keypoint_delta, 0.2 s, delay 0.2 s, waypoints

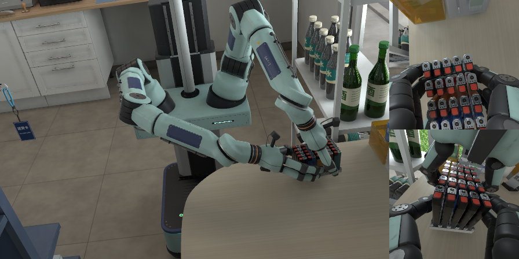R 256 850 974, 92 38 8, 15 -15 -98, 80, tips 0 -48 176, 15 61 178, -15 47 179. L 319 849 978, 43 90 8, 1 9 -100, 79, tips 0 47 177, 15 -61 178, -15 -48 179. Camera 1772, -8 57 82, 99 13 0

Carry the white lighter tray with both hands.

R527530508489498508503502540t500512498i500500500m500484498 L521530525506499526489501494t500491499i500499500m500515499
